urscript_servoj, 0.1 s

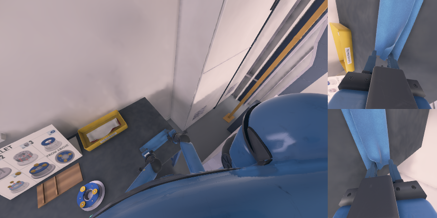R joints 9 -19 96 27 -41 -131, 444 -203 30, 65 20 -73, 70 23 68, 36. L joints -58 -8 87 -44 -71 -3, 378 10 30, 65 18 -74, -70 -22 -68, 35. Torso joints 840. Base. Camera 97 -24 907, 54 -23 -81, -38 -92 0
servoj([0.1513, -0.3245, 1.6746, 0.4714, -0.7084, -2.2935]) # right
rq_move(157) # right
servoj([-1.0203, -0.1394, 1.5209, -0.7595, -1.2466, -0.0561]) # left
rq_move(160) # left
set_torso([0.840])
set_base([0.000, 0.000, 0.0000])

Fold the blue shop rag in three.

servoj([0.1564, -0.3255, 1.6639, 0.4691, -0.7212, -2.2936]) # right
rq_move(151) # right
servoj([-1.0204, -0.1382, 1.5099, -0.7456, -1.2452, -0.0572]) # left
rq_move(153) # left
set_torso([0.839])
set_base([0.000, 0.000, 0.0005])
